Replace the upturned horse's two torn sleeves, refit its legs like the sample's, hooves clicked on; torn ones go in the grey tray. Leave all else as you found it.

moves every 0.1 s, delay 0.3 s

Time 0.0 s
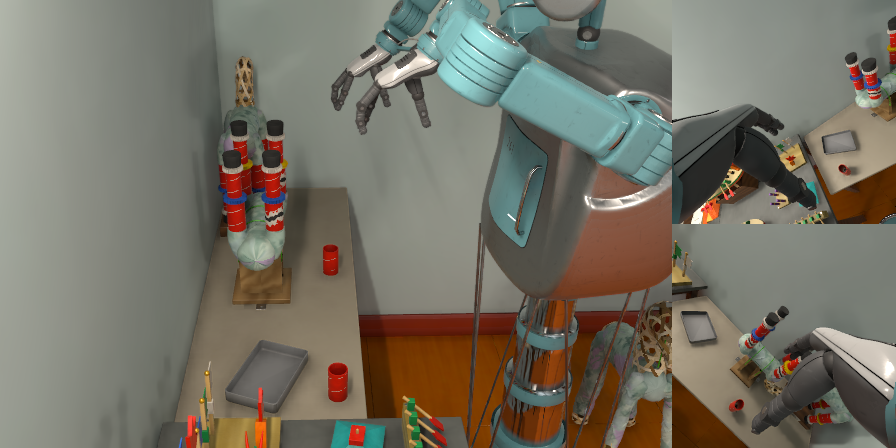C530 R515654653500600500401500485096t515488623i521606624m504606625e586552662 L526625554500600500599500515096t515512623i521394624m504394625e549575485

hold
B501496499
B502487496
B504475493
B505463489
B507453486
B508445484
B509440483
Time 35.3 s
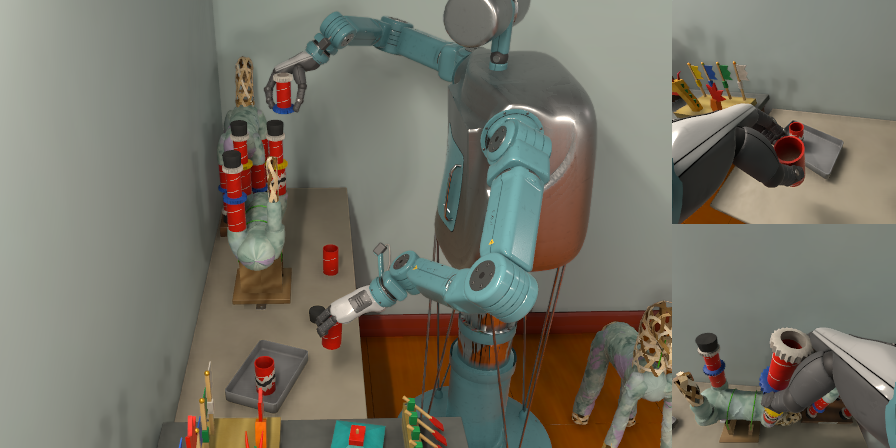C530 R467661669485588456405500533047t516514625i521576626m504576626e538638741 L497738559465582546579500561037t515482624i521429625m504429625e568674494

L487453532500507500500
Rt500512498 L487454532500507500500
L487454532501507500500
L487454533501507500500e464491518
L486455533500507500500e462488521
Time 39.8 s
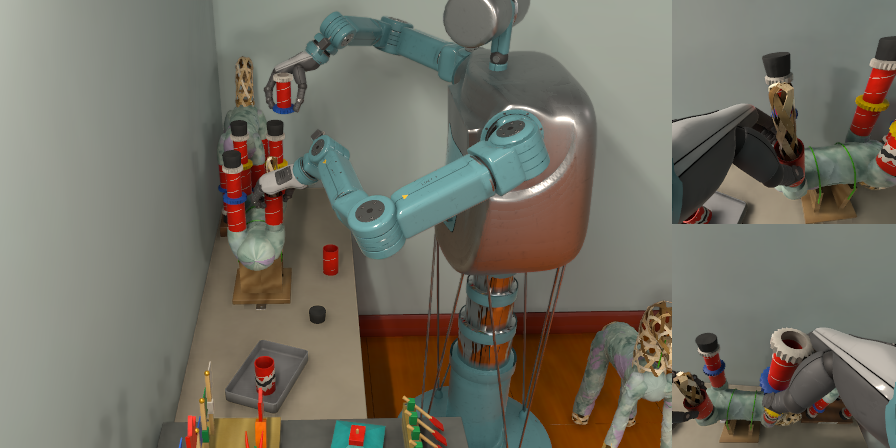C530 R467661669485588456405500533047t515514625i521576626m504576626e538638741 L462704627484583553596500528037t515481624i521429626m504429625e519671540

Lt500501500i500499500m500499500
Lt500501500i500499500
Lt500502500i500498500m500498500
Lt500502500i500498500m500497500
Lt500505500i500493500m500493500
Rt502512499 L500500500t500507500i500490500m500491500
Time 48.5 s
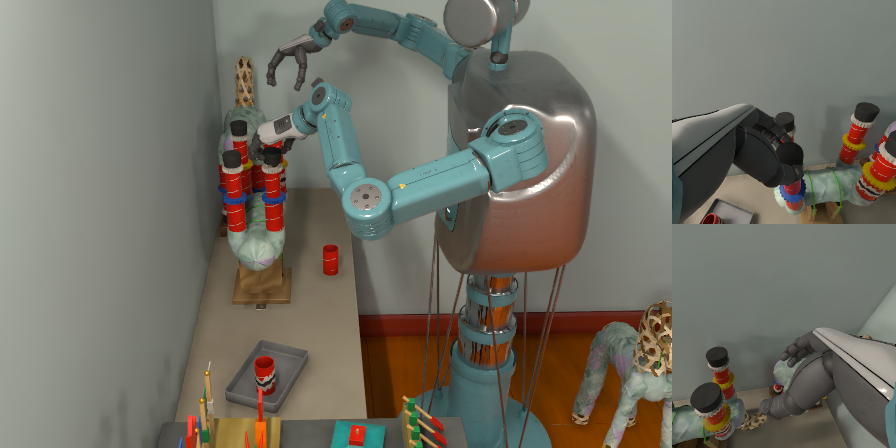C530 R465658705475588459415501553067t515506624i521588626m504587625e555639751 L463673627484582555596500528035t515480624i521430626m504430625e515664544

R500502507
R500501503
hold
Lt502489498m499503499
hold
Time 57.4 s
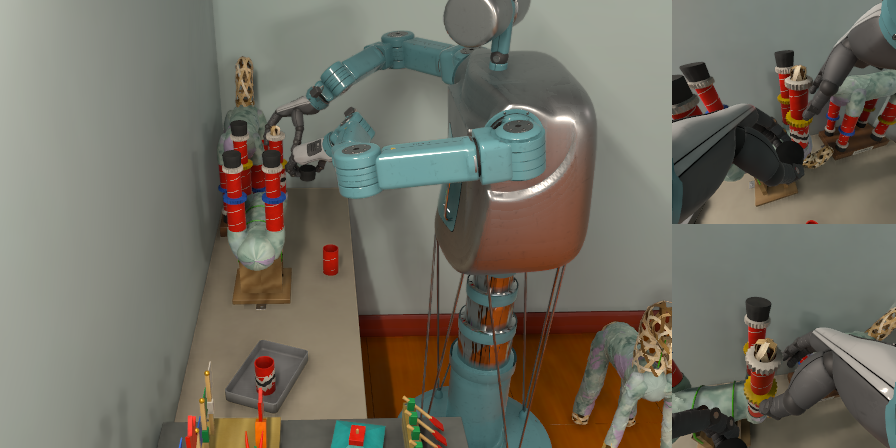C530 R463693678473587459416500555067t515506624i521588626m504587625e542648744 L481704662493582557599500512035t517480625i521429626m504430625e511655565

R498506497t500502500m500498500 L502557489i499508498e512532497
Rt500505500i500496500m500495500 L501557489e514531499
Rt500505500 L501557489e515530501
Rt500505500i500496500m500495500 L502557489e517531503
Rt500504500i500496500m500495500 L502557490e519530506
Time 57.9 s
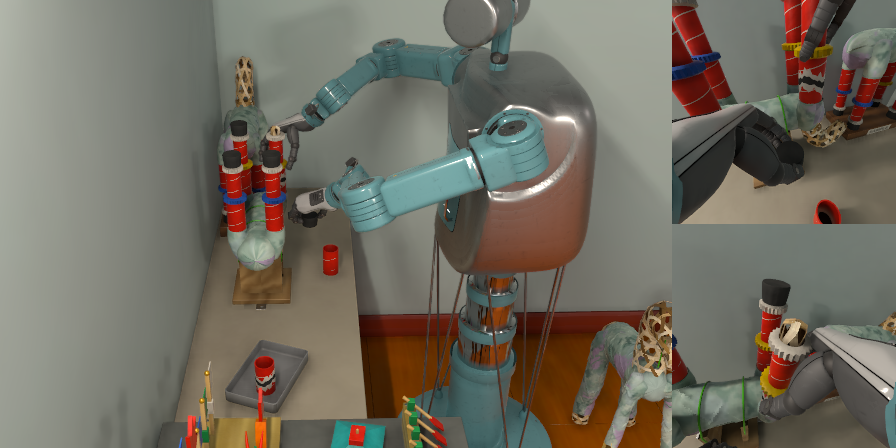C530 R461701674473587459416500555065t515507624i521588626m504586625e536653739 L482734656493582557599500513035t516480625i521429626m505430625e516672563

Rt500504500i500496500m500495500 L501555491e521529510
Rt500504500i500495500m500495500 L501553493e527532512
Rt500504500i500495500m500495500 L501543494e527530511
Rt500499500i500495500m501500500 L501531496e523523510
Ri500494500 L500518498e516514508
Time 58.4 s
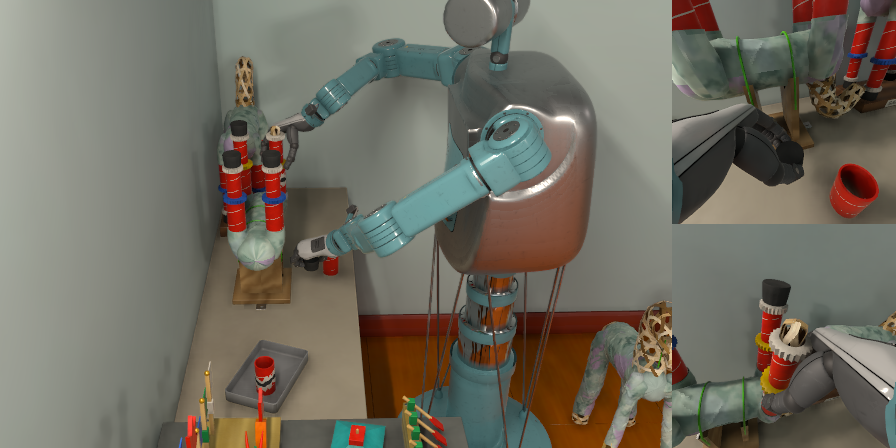C530 R461700674473587459416500555051t515513624i521581626m504578625e536653739 L483764651493582557599500513035t516480625i521429626m505430625e526688565

Rt500501500i500499500m500499500 L500509500t500490498i500507498e510508506
Rt500506499i500498499m500497499 L500504500t500496500i500503500m500501500e506505503
Rt501511499i500496499m500496499 L500502500t500501500i500499500m500499500e504504501
Rt501512499i500494499m500496499 Lt500501500e503503501
R500500500 L499500500t500501500i500498500m500498500
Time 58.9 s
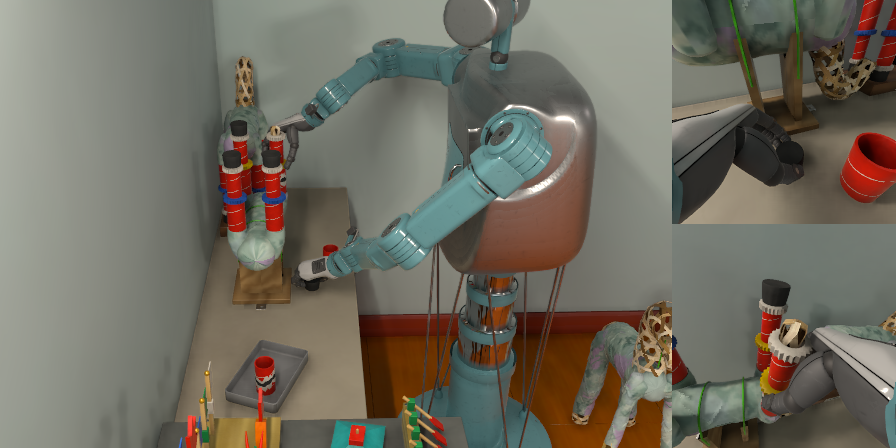C530 R461700674473587459416500555049t515512625i521576626m504577625e536653739 L483777650493582557599500513035t516480625i521429625m505430625e536698570

Rt500511499i499493499m500495499 Lt500502500i500498500m500497500
Lt500504500i500495500m500495500
Lt500507500i500491500m500491500
Li500493500
Lt499503500
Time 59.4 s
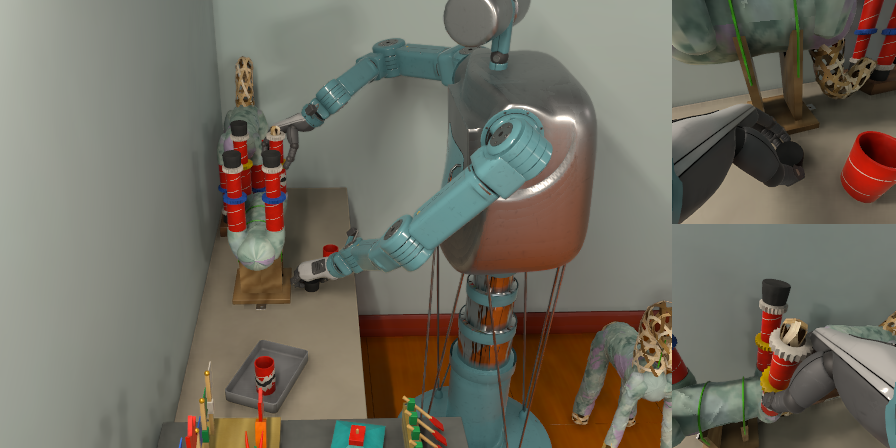C530 R461701674473587459416500555047t515515624i521576625m504577625e536653739 L483777650493582557599500513041t516483625i521426626m504427625e537699571

Lt499500500i500500499m500499500
R500497500 L500495500t500501500i500498500m500498500
R500493499501500499500 L501487500i500498500e499501489
R500485499 L501473501500499500500e494499482
R501478499501500499500 L501460502500498500500e488493480
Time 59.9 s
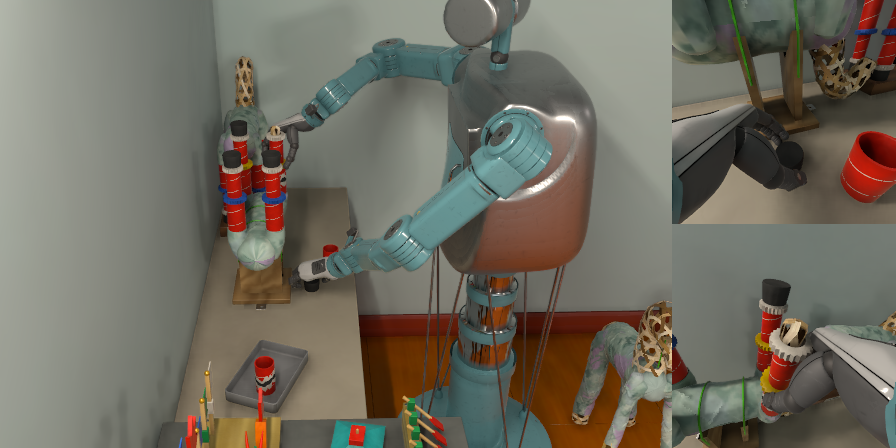C530 R461701674473587459416500555047t515514624i521576625m504576625e536653739 L483777650493582557599500513054t515488625i521419625m504419625e537699571

R501474500 L502451504500498500500e485487482
R500472500 L504448506500498500500e485485486
R500472500 L503447507500497500500e485485492
R500473499 L499447508500497500500e485484498
R500473500 L492448509500497500500e484481503
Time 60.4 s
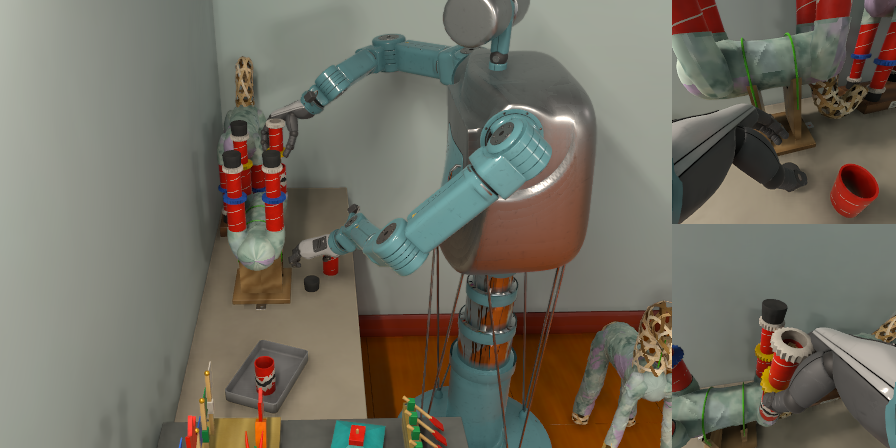C530 R461691673474588461416500555046t515515624i521576625m504577625e536649739 L484758651491582557599500516057t515489625i521417625m504417625e533696562

R501472500 L486450510500497500500e483479507
R500472500 L479452510500497500500e483477511
R500472500 L474454511500497500500
R501473506 L471457513
R502475514 L470460516500498500500e485469522
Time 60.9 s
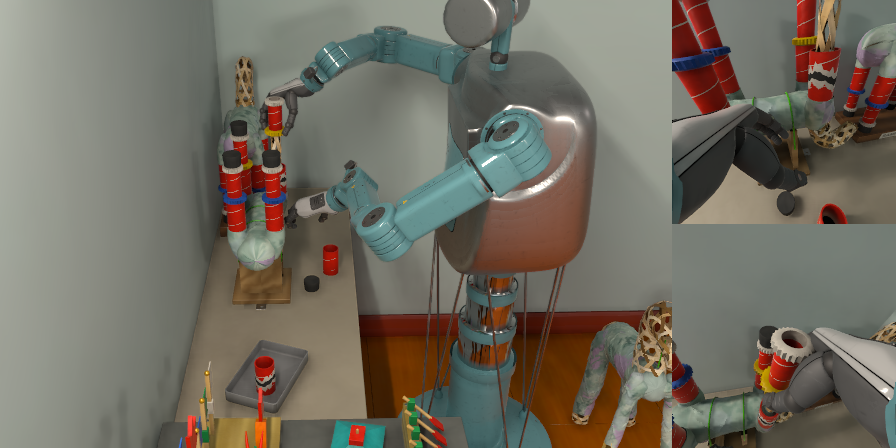C530 R461676674474588461416500555046t515515624i521576625m504577625e535643739 L480731655487582556598500522057t515489625i521417625m504417625e525687561

R502480524 L472467523500498500500e486465530
R503486533 L475474530e494471536
R505491538 L483485528500499500500e501483534
R506495540 L491493522t500499500i500502500m500502500
R505497540 L496499513t500496500i500505500m500505500
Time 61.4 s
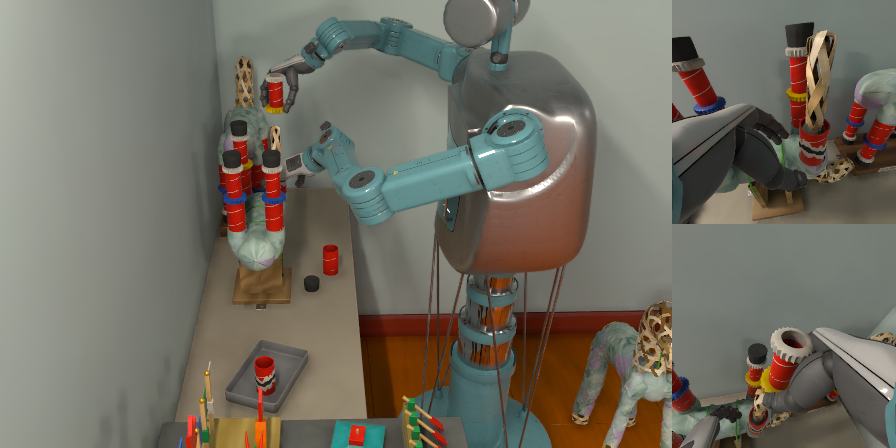C530 R461664680474588461416500555046t515515624i521576625m504577625e538639741 L465711664486582555597500525057t515489625i521417625m504417625e517672572

R504498540 L497500507
R504499539 Lt500496500i500505500m500505500
R505499537 L500500501t500496500i500505500m500505500
R504499531 Lt499496500i500505500m500505500
R503499523 Lt499496500i500505500m500505500
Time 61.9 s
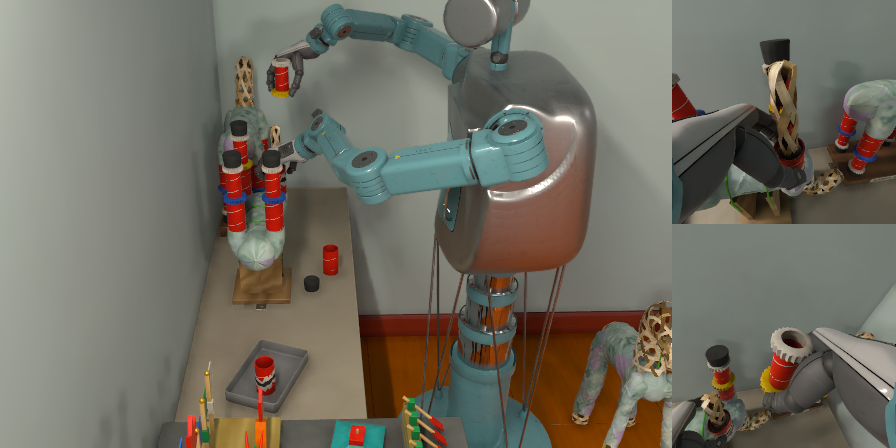C530 R464661702474588460416500555046t515515624i521576625m504577625e552639750 L461708673485582555597500526049t516486625i521421625m504422625e518667584

R501499515 Lt500495500i500505500m500505500
R500499508 Lt500499500i500505500m500502500
R500500503 Lt500497499i500501499
Lt500492498i500503499m500502499
Lt501488498i500505499m500503499
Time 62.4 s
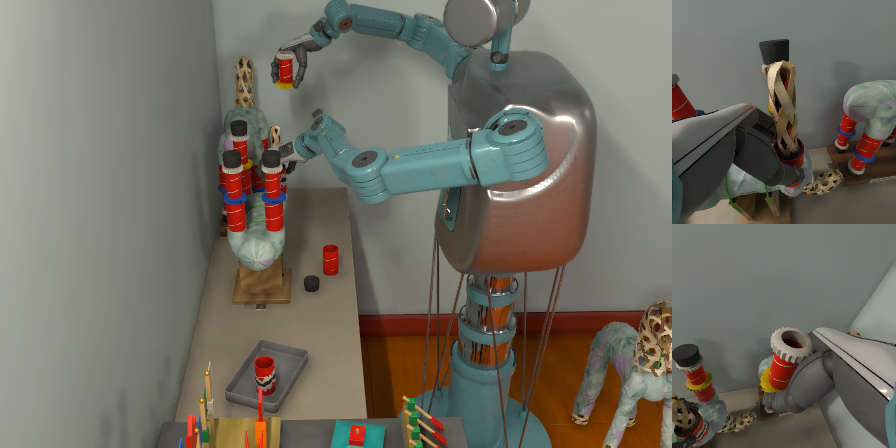C530 R465661715474588460416500555046t515515624i521576625m504577625e561640753 L461708673485582555597500526039t515482625i521428626m504428626e518667584

Li500507499m500504499
Lm500505499
L500496500
L500490500t500489498e496491498
L500480500e493481497
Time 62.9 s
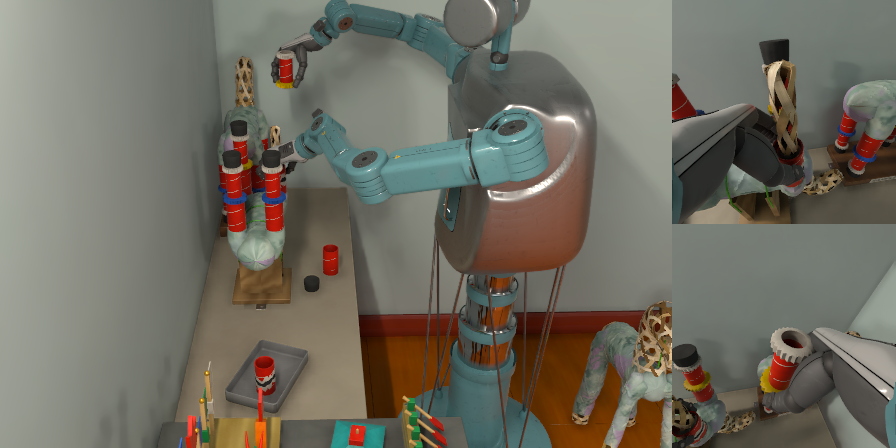C530 R465661715474588461416500555046t515515624i521576625m504577625e561640753 L461708673485582555597500526037t515480624i521429625m504428625e518667584

L500471500e492478497
L500463500e492473497
L500459500e493469498
L500456500e495468497
L500457500e496466499
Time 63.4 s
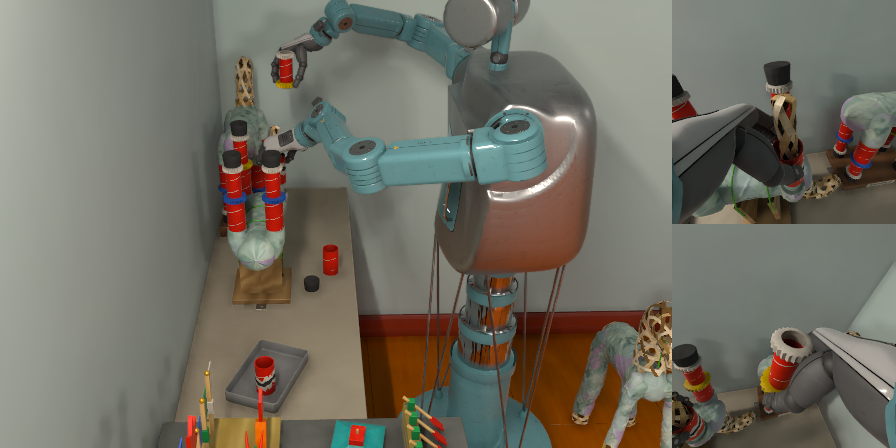C530 R465661715474588461416500555046t515515624i521576625m504577625e561640753 L461698673485582555597500526037t515480624i522429625m504428626e516661583

L500457500e497466501
L500457500e499464500
L501458500e501468501
L500461500e503470502
L500469500e504474501
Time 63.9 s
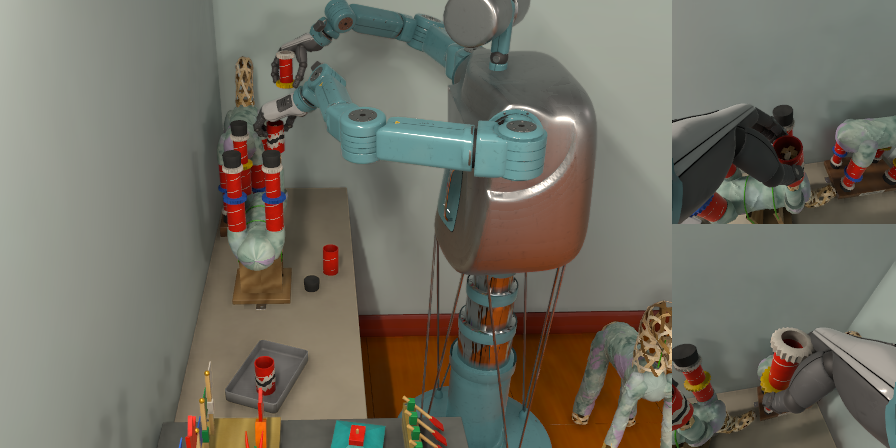C530 R465661715474588461416500555046t515515624i521576625m504577625e561640753 L461675673485582555597500526037t515480624i522429625m504428626e513644583

L500478500e503482502
L500487500e502491500
L499494500e501497500
L499497500e501497499
Le500500501
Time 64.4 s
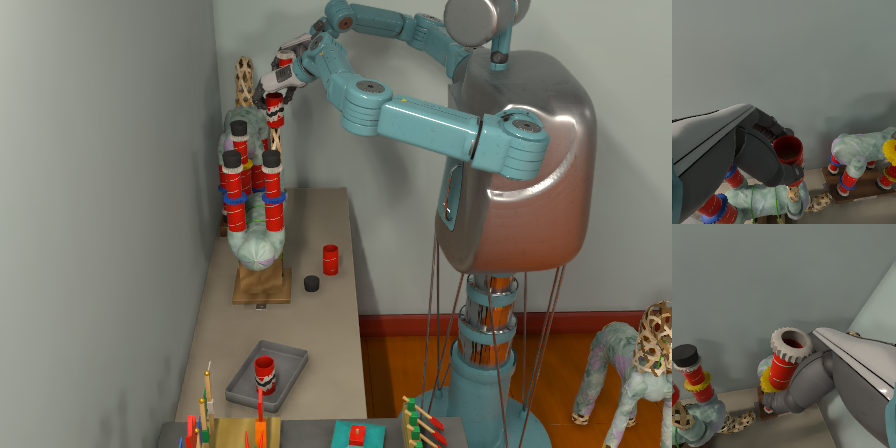C530 R465661715474588461416500555046t515515624i521576625m504577625e561639753 L461659673485582555597500526037t515480624i522429625m504428626e514629583

hold
hold
L502499493
L505499483500499500500
L511503470500497500500e493495467
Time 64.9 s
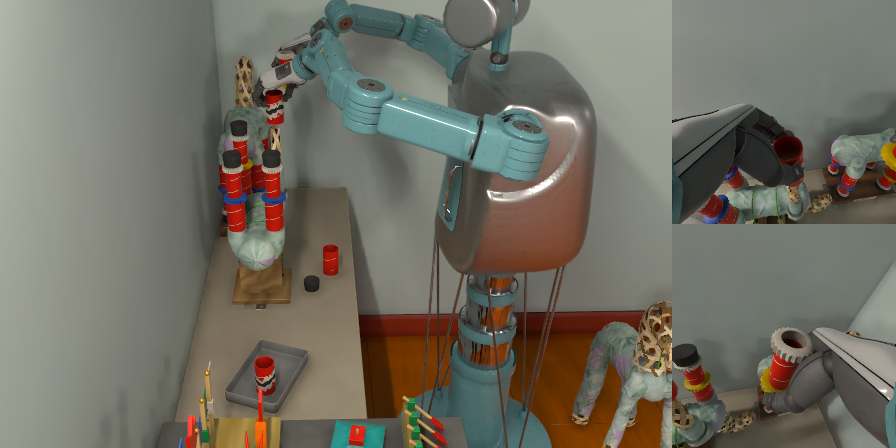C530 R465661715474588461416500555046t515515624i521576625m504577625e561640753 L461658673485582555597500526037t515480624i522429625m504428626e515628584

L519509460500495500500
L525516456500494500500
L529521456500494500500
L530525458500493499500
L529528459499492499500e499509469
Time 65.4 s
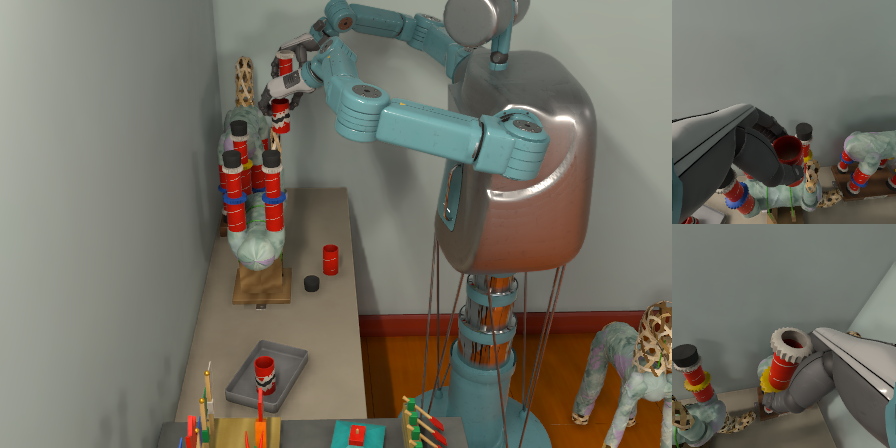C530 R465661715474588460416500555046t515515624i521576625m504577625e561639753 L467660659482582555595500531037t515480624i522429625m504428626e512627571

Re501498500 L525532459499491499500e500510473
L520534459499491499500e501514474
L514537459500490500500e502517476
L509540459500490500500
L504540460499490499500
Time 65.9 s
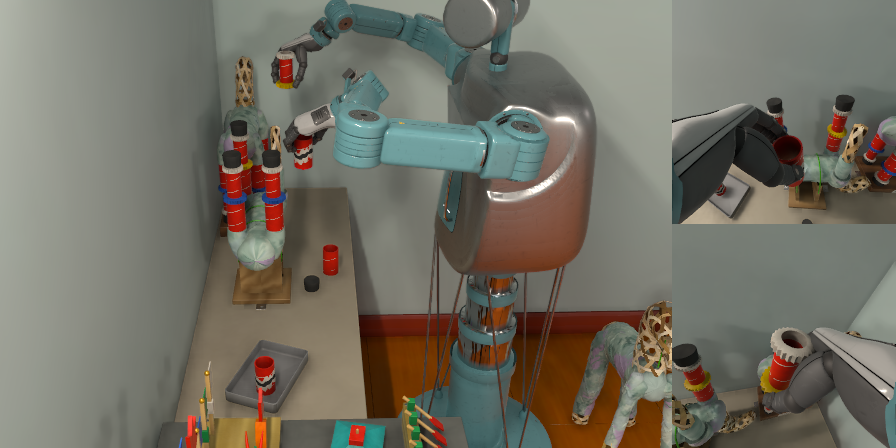C530 R465661715474588460416500555046t515515624i521576625m504577625e561640753 L481674637475582552590500544037t515480624i522429625m504428626e511632553

L500541461499490499500
L497542462500490500500e507523478
L495542462500490500500e509524478
L492542463499490500500e512533477
L490542464499490500500e517542476
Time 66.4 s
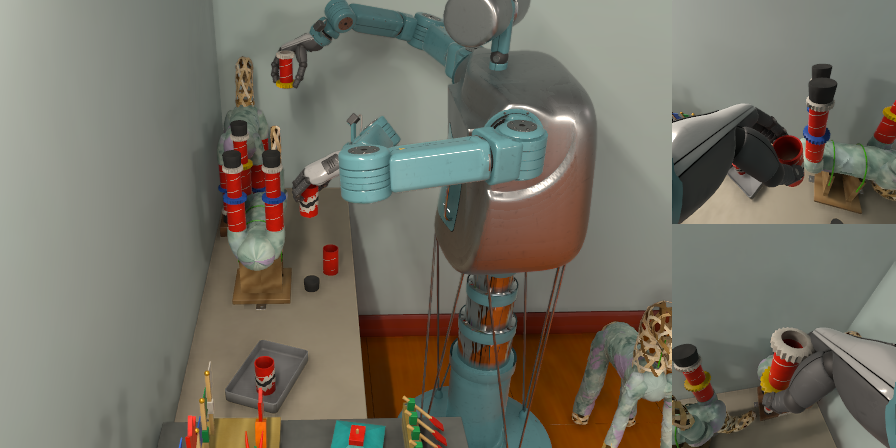C530 R465661715474588460416500555046t515515624i521576625m504577625e561639753 L484695616466582546580500559037t515480624i522429625m504428626e513644539

L489543465500490500500e521544477
L488542466500491500500e525542478
L488543466500491500500e525537482
L488544466500492500500e524530485
L489545467500493500500e521526489
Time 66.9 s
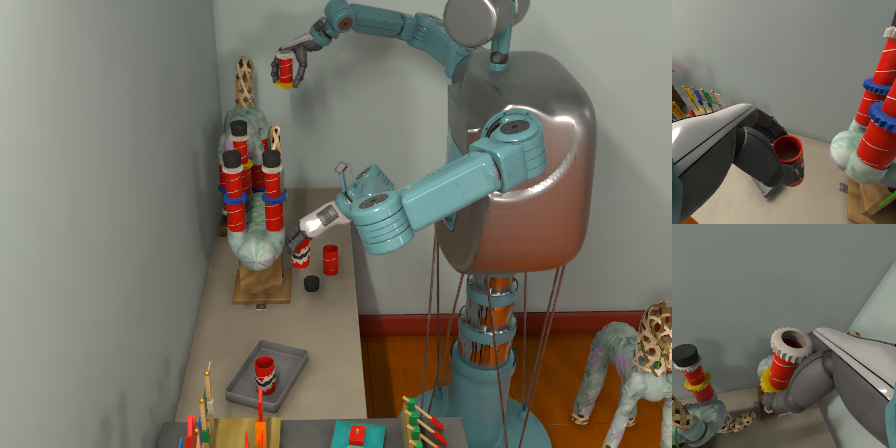C530 R465661715474588461416500555046t515515624i521576625m504577625e561639753 L479718596458582539568500573037t515480624i522429625m504428626e521662527

L489545469500493500500e521525492
L490546470500494501500e521526497
L490547473500495501500e521527500
L493549478500497500500e517525505
L495547485e516525510
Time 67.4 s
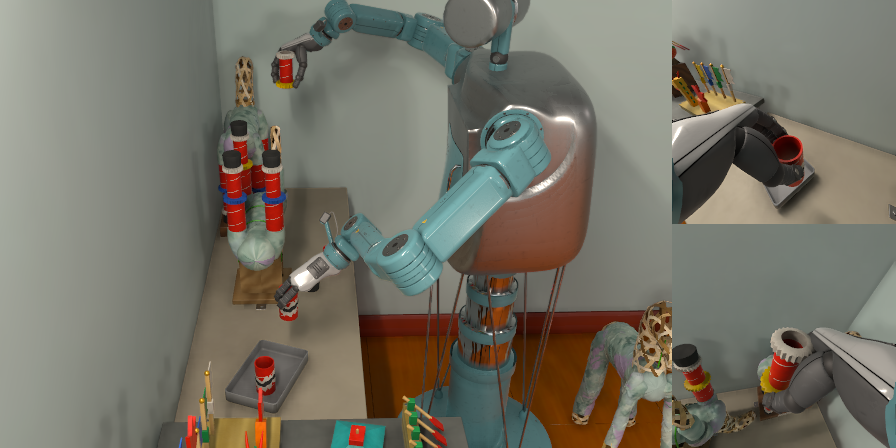C530 R465661715474588461416500555046t515515624i521576625m504577625e561639753 L472741579454582533558500582037t515480624i522429625m504428626e533678520

L497537493e512521512
L500526498e509517511
L500515501i499507499m500506498e507511508
L500507501t500492499i499505499m500504498e506508505
L499503500t500497500i500502500m500501500
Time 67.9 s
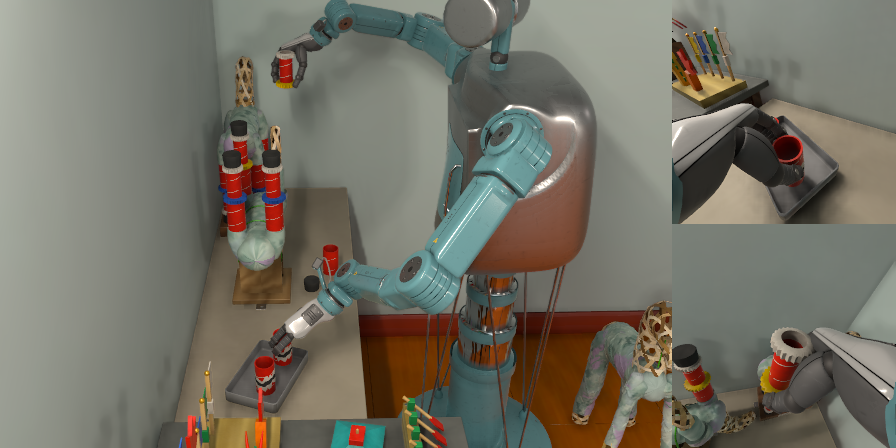C530 R465661715474588461416500555046t515515624i521576625m504577625e561639753 L470764570453582531555500584037t515480624i522429625m504428626e542691523

L500502500t500501500i500499500m500499500
Lt500501500i500498500m500498501
Lt500501500i500498500m500498500
Lt500502500i500497500m500497500
Lt500505500i500494500m500494500
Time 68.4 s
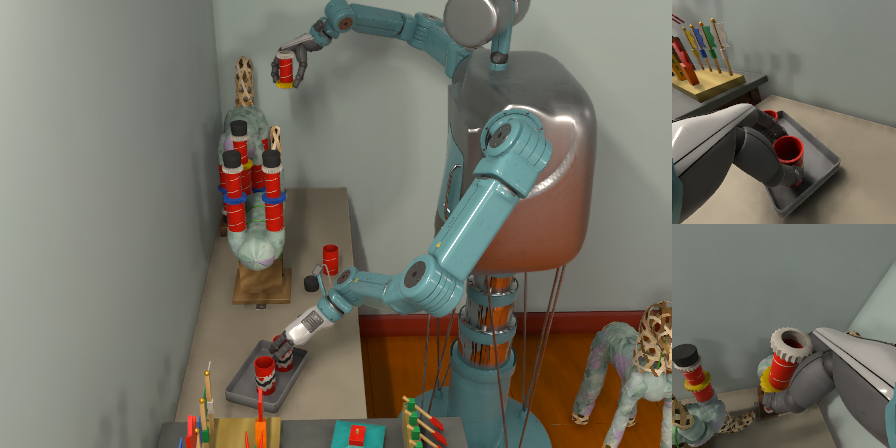C530 R465661715474588461416500555046t515515624i521576625m504577625e561639753 L469768570452582531555500584039t515482625i521428626m504427625e544695525

Lt500510500i500489500m500489500
Lt500508500
Li500494500
Lt500501500
hold
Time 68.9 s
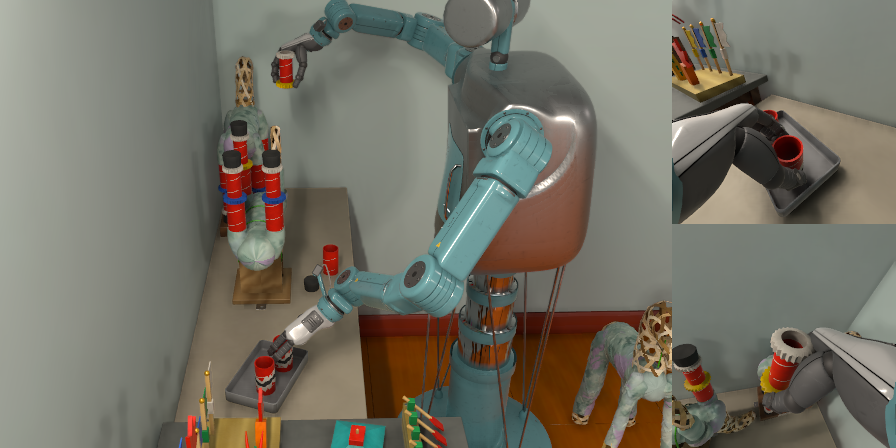C530 R465661715474588461416500555046t515515624i521576625m504577625e561639753 L470768570452582531555500584056t515489625i521418626m504418626e544695525

L501496499t500497500i500501500m500501500
L504489498500502500500t500493500i500504500m500502500
L507481499500504500500t500499500i500501500m500501500
L510475502500505500500t500496500i500503500m500503500
L512473515500508500500t500502500i500500499m500501500e500489487
L514476533500512500500t500501500i500500499e495494497
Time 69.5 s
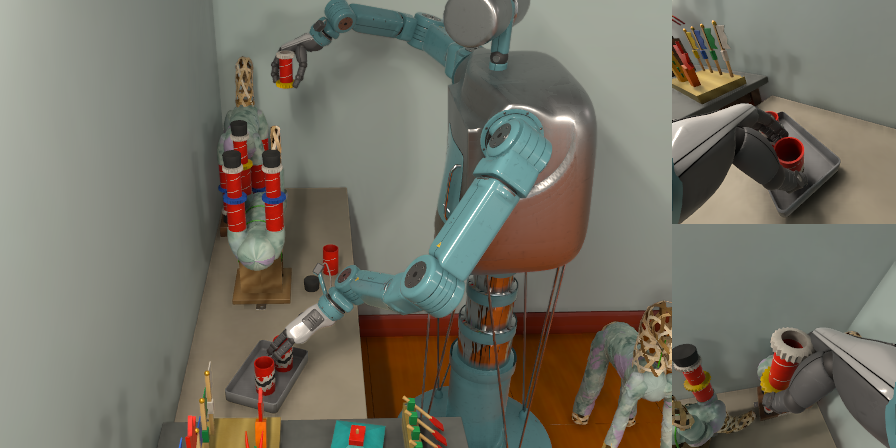C530 R465661715474588461416500555046t515515624i521576625m504577625e561639753 L470766570453582532556500583058t515489625i521416626m504416626e545694524

L515481546500515500500i500499500e492499506
L515486552500517500500e490502512
L514489553500518500500e489502516
L513492554500518500500e488503518
L512495553501519500500e488503520
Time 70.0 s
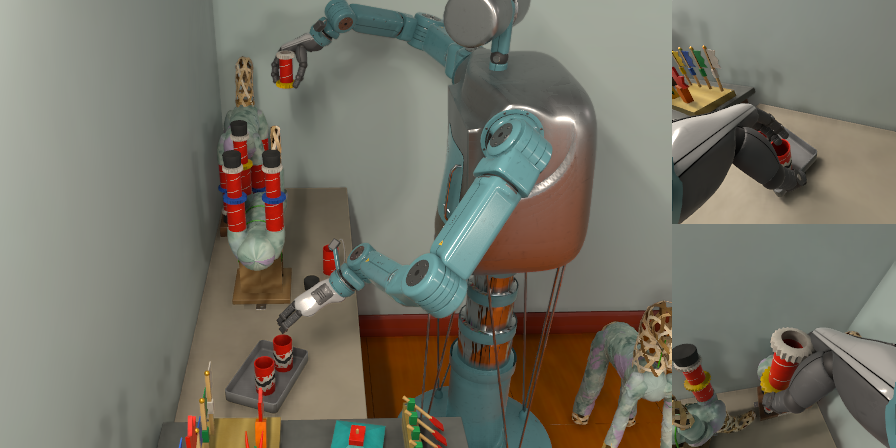C530 R465661715474588461416500555046t515515624i521576625m504577625e561639753 L477753582459582540570500572056t515489625i521417625m504417626e544690520

L511499553501519500500e488503522
L511502553500519500500e488503526
L511504554500519500500e487503529
L511505555500518500500e488503532
L510507555500517500500e489503535
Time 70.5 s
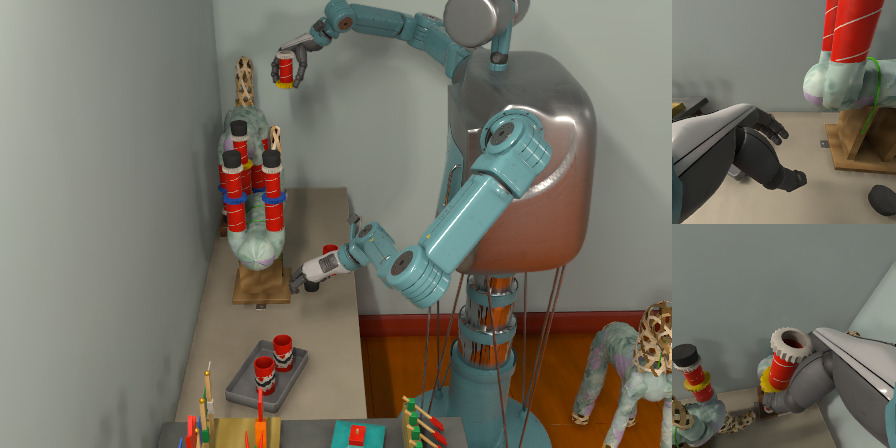C530 R465661715474588461416500555046t515515624i521576625m504577625e561639753 L484750611474582551589500545056t515489625i521417625m504417626e538692530

L510508555500516500500e491502539
L510509555500514500500e494502542
L511510554501511499500e498503545
L510511552501508500500e503505547
L509510544500504500500e508507542
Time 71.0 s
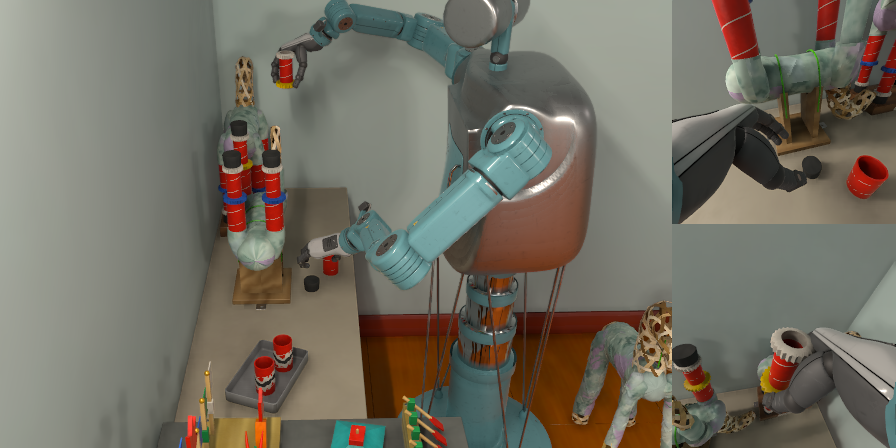C530 R465661715474588461416500555046t515515624i521576625m504577625e561639753 L490753640492582556599501514056t515489625i521417625m504417626e531693548

L507507532e512509532
L504504520500500500500e513509520
L502502511e510507511
Le506505505
L500501501
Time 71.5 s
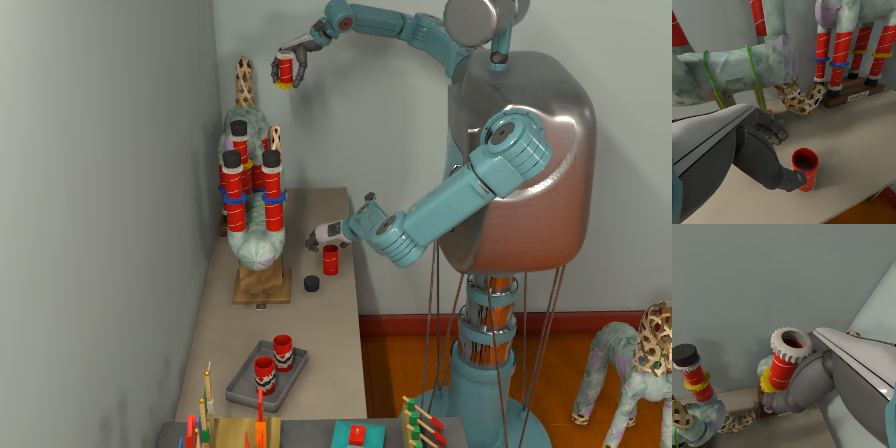C530 R465661715474588461416500555046t515515624i521576625m504577625e561639753 L495758665499582557600500502056t515489625i521417625m504417626e534696570

hold
hold
L500503503
L500508505e508505508
L500515505e513508511
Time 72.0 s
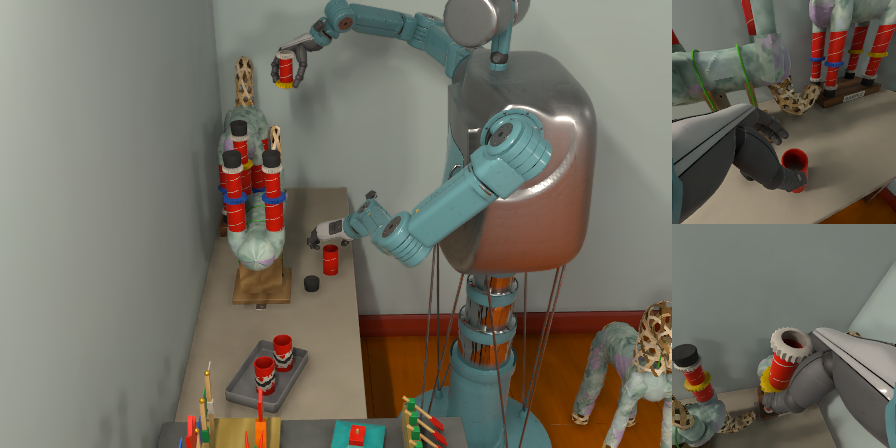C530 R465661715474588461416500555046t515515624i521576625m504577625e561639753 L496759668499582557600500502056t515489625i521417625m504417626e537698573

L500521503e513507512
L500518502e509504510
L500513501t500498500i500503500m500503500
L500508500t500496500i500505500m500505500
L500504500t500496500i500505500m500505500
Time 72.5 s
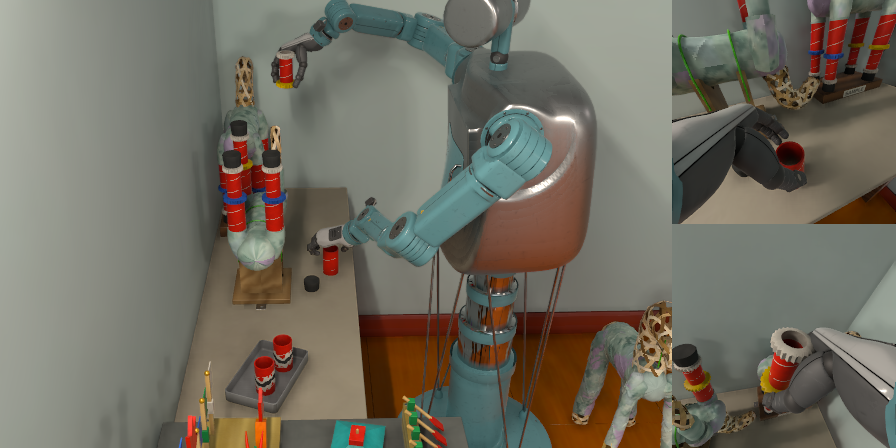C530 R465661715474588461416500555046t515515624i521576625m504577625e561639753 L495765670499582557600500502056t515489625i521417625m504417626e541700577

Lt500496500i500505500m500506500
Lt500496500i500505500m500506500
Lt500496500i500505500m500506500
Lt500496500i500505500m500506500
Lt500495500i500505500m500503500
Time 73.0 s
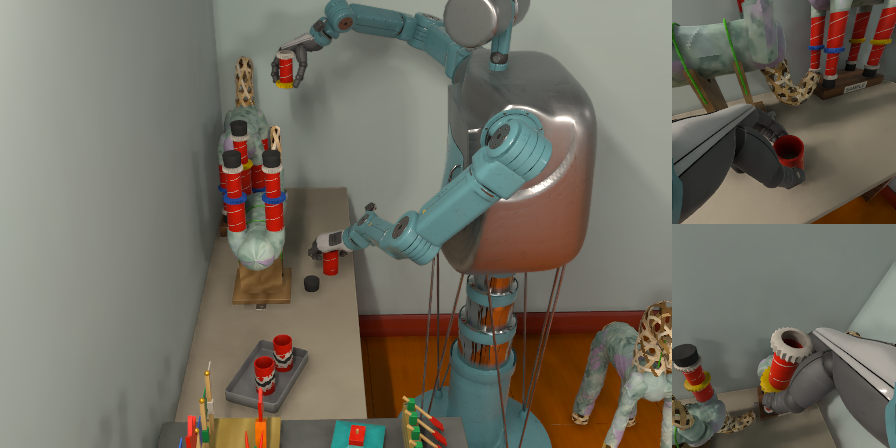C530 R465661715474588461416500555046t515515624i521576625m504577625e561639753 L495768670499582557600500502045t515484625i521424625m504424626e542701579

Lt500500499i500505500m500500499
Lt500495499i500502500m500502499
Rt499511498i501494499 L500494500t500491499i500503499m500504499
L500485500t501488498i500504498
L498472500500499500500t501490499
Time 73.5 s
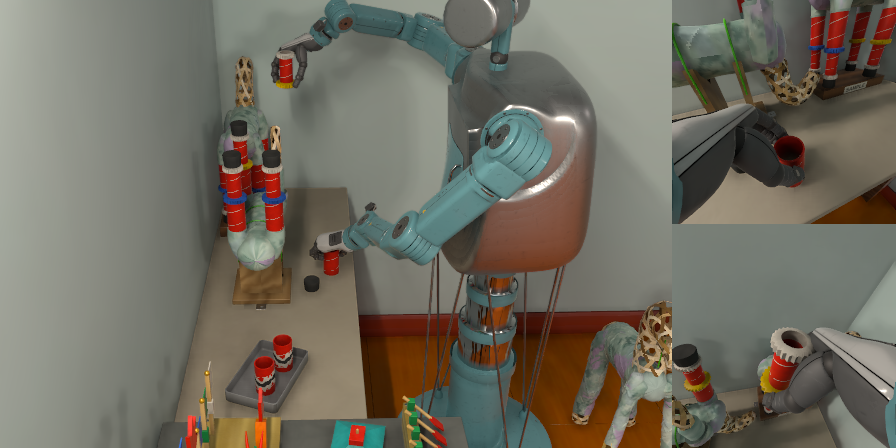C530 R465661715474588461416500555046t515515624i521576625m504577625e561639753 L495768670499582557600500502039t515483625i521429626m504428625e542701579

L497460500500498500500t501490499i499506499m500505499
L495451500500497500500e483489488
L494447501500497500500t500489498i499507499e481485491
Rt502511499 L493445501500497500500t500488498i500507499e482484495
L492445501500497500500e482482498
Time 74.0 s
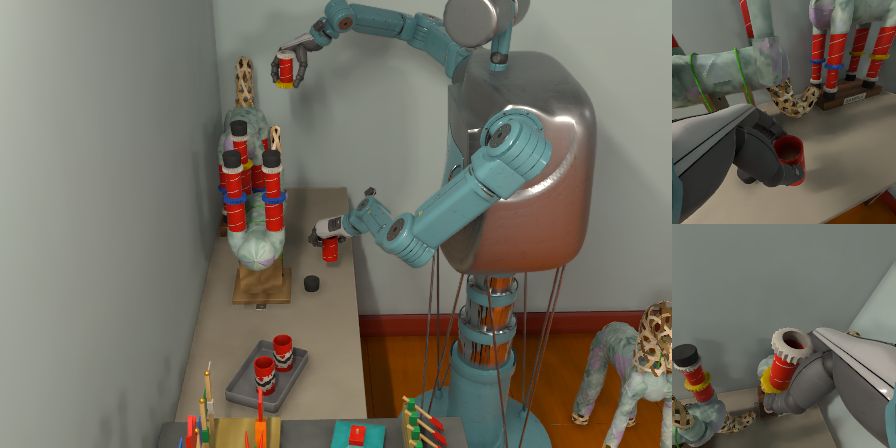C530 R465661715474588461416500555046t514515624i522575625m504577625e561639753 L495755670498582557600500504037t515481625i521429625m504429626e539700575

L492445501500497500500m501505498e476475500
L491445501500496500500e472466502
L491446501500496499500e473462504
L491446502500496499500e475458505
L491446502500496500500e477455506
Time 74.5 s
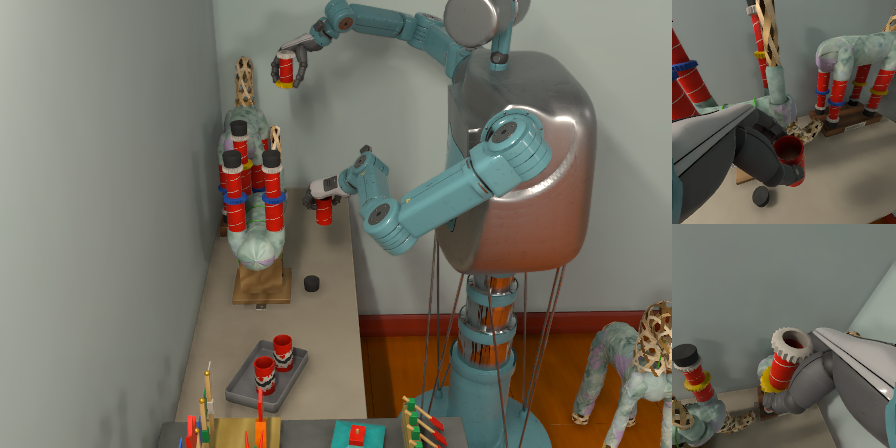C530 R465661715474588461416500555046t515515624i522575625m504577625e561639753 L490726670494582557600500510037t515481625i521429625m504429625e529690572

L491445501500496500500e480453506
L490445501500496500500e483449506
L489445501500496500500e486442505
L488446501500496500500e491441506
L488446501500497500500e496443506
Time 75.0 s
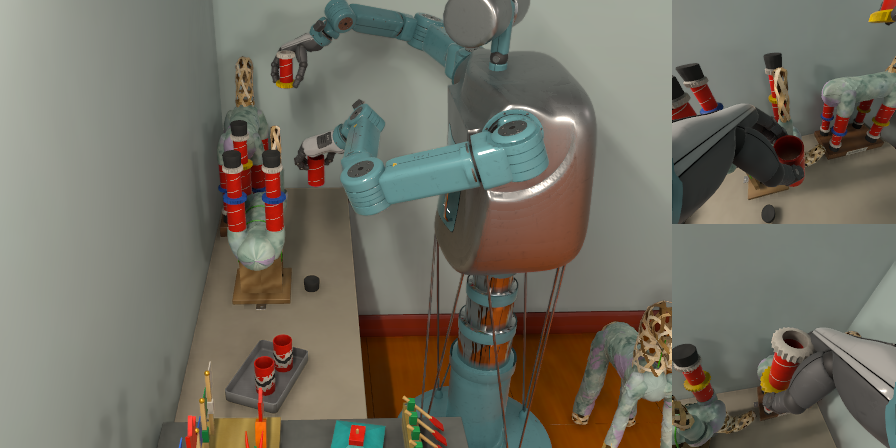C530 R465661715474588461416500555046t515515624i522575625m504577625e561639753 L485697671490582557598500517037t515481625i521429625m504429625e516668575

L486447501500497500500e500443505
L484448502500497500500e504448505
Re500502500 L481455502e507457506
L479464503500499500500e508470506
L474481503e505487507
